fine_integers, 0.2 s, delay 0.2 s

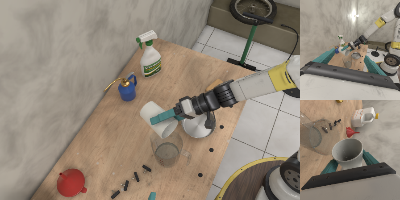R 584 -95 221, 70 54 -46, 20 47 86, 81. L 384 185 488, 36 -85 -38, -93 -27 -27, 110. Camera 354 292 1112, 29 -43 -85, -88 -47 -6
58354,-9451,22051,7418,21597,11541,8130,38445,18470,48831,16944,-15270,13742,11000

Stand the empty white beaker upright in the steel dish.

56094,-12876,22228,11028,21237,12880,7551,38464,18470,48825,16947,-15277,13751,11000
